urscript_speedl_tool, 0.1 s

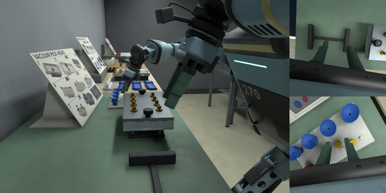R -105 256 1018, -38 92 10, 27 0 96, 34. L 52 113 389, -42 91 2, 3 -1 100, 46. Base. Camera 309, 0 28 96, 100 0 0

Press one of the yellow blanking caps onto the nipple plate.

speedl(in_tool([-0.024, 0.001, 0.062, 0.00, 0.00, 0.00]), a=5) # right
rq_move(177) # right
speedl(in_tool([0.000, 0.000, 0.000, 0.00, 0.00, 0.00]), a=5) # left
rq_move(148) # left
set_base([0.000, 0.000, 0.00])
